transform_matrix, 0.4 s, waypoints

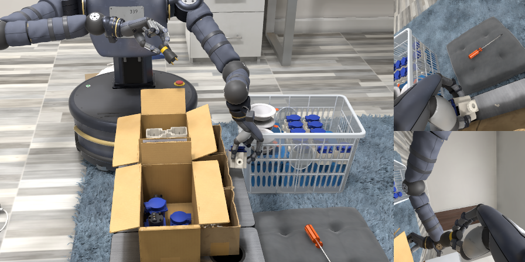R 410 119 631, 59 62 -51, -38 78 51, 14, tips 16 31 124, 25 59 126, 7 62 125, -10 43 56, -22 42 51. L 616 360 341, 11 -36 -93, 18 -91 38, 38, tips 16 -18 124, 23 -69 125, 7 -73 125, -10 -42 56, -22 -41 51. Camera 1984 111 1254, -86 7 -51, 7 100 1
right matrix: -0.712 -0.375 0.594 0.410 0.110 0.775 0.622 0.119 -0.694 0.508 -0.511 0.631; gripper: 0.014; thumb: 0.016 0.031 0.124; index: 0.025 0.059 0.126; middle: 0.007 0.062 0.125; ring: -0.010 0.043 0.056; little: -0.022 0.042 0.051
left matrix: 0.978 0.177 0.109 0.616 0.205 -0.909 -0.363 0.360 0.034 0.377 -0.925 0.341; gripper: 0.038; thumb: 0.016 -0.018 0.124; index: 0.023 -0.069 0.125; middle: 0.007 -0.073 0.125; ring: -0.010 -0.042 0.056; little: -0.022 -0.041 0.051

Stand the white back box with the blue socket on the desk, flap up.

right matrix: -0.712 -0.375 0.594 0.409 0.110 0.775 0.622 0.119 -0.694 0.508 -0.510 0.632; gripper: 0.001; thumb: 0.019 0.065 0.109; index: 0.021 0.041 0.118; middle: 0.005 0.045 0.117; little: -0.021 0.042 0.051
left matrix: 0.952 0.270 -0.141 0.569 0.211 -0.918 -0.336 0.360 -0.220 0.291 -0.931 0.339; gripper: 0.024; thumb: 0.016 -0.031 0.122; index: 0.023 -0.061 0.123; middle: 0.006 -0.067 0.123; ring: -0.010 -0.042 0.057; little: -0.021 -0.041 0.051
